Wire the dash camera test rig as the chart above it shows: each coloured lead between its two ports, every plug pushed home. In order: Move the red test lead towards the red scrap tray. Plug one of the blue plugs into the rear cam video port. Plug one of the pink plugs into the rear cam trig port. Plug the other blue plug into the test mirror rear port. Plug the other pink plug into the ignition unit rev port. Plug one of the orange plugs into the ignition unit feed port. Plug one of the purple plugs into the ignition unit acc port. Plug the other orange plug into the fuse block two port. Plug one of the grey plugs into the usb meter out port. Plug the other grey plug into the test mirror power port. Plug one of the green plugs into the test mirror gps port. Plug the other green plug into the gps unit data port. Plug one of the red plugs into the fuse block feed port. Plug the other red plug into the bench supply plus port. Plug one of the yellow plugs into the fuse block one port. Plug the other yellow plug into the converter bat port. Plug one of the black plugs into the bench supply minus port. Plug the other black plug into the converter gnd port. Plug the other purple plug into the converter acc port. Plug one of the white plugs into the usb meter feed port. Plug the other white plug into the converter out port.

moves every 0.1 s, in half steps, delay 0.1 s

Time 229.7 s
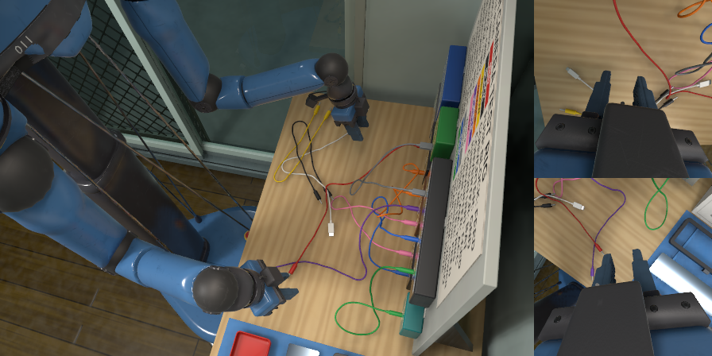C561 R473732308542588523548500412028e384715326 L517756410528595484450500413035e423715428

L431524387498570501500
L434526385498570501500
L434526385498570501500
L432526386497570499500
L432526386497570499500
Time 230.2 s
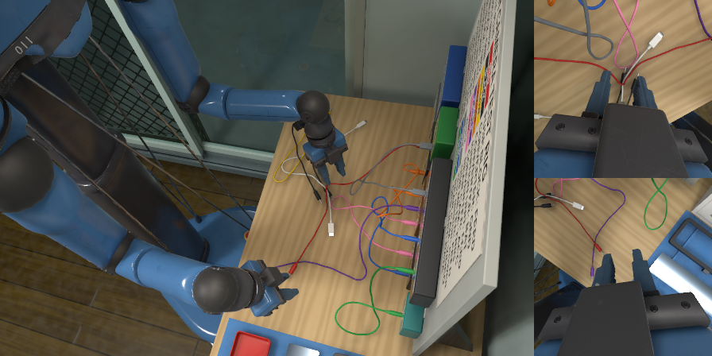C561 R474732308542588523548500412028e384715326 L498762379512595470408500462035e418715428

L431526387497572499500
L431524387496572502500
L433524388496570502500
L434524390498570501500
L435526396496566502500
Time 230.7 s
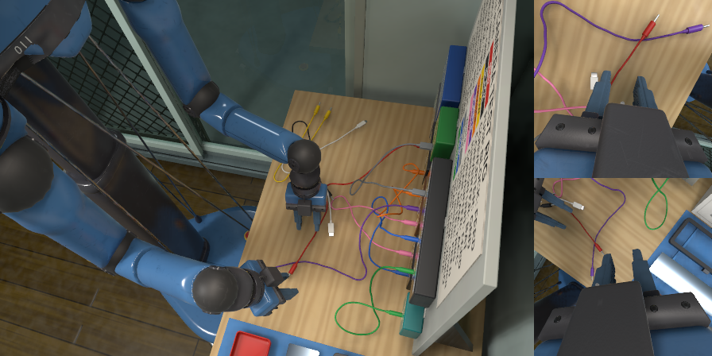C561 R474732308542588523548500412028e384715326 L480769349491594468404500527035e426714421

L445530416496556502500
L459534438498542501500
L478534466498524501500
L492530488
L497518499
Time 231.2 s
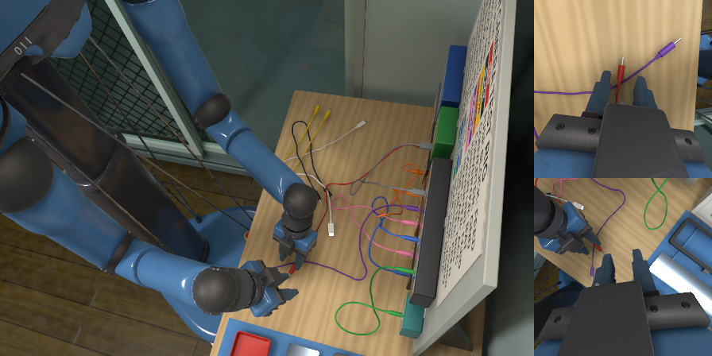C561 R473732308542588523548500412028e384715326 L471778335480594472417500556035e431713413

hold
L500500500
hold
L499502498500500500495
L501514497500498500500
L503526496499496498500
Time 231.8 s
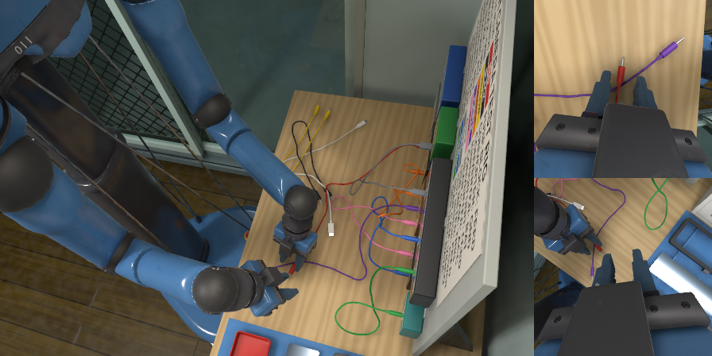C561 R473732308542588523548500412028e384715326 L470779335480594472417500556035e431713412

L502532499
L500532500500498500500
L500524500
L500516500
L502508499
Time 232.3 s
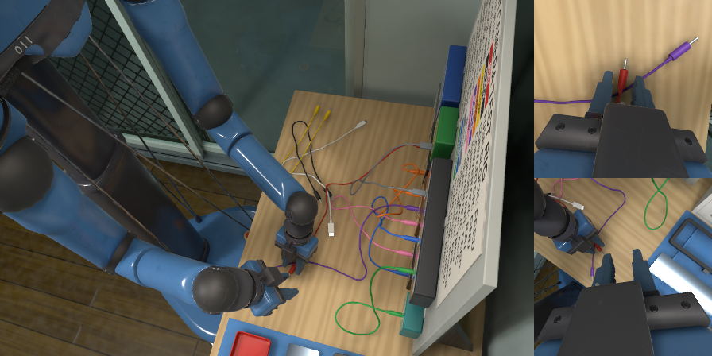C561 R474732308542588523548500412028e384715326 L471787335481594471416500554030e432712411

hold
hold
hold
L498500501500500500470
hold
